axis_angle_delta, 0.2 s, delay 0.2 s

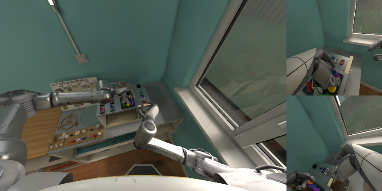R 511 -14 1115, 75 44 -50, 50 -86 0, 11, tips 15 31 134, 16 70 136, 7 47 80, -11 44 71. L 593 93 1056, -24 -42 -87, -87 50 0, 22, tips 14 -24 134, 16 -78 136, 7 -47 80, -11 -43 71. Base. Head 0 49. Camera 133 2 1637, 66 0 -75, 0 -100 0

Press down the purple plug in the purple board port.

right position: 0.0 0.0 0.0; gripper: 1.1; thumb: 0.0 0.0 0.0; index: 0.0 0.0 0.0; middle: 0.0 0.0 0.0; ring: 0.0 0.0 0.0
left position: 0.0 0.1 6.0; gripper: 2.2; thumb: 0.0 0.0 0.0; index: 0.0 0.1 0.0; middle: 0.0 0.0 0.0; ring: 0.0 0.0 0.0
base: 0.0 0.0 0.0
head: -0.1 0.0
